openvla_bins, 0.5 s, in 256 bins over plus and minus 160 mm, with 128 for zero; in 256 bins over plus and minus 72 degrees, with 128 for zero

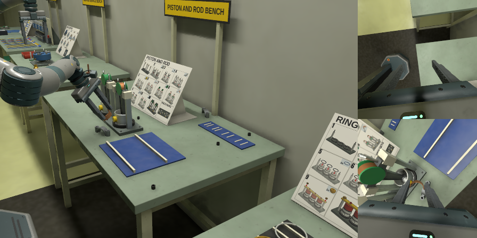R -322 -30 1365, 43 69 58, -38 72 -58, 50. L -810 -441 1766, -1 93 38, 82 -21 54, 100. Base. Camera 604, 1 -92 -38

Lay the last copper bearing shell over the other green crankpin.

87 79 158 122 121 65 80 128 128 128 128 128 128 199 128 128 128
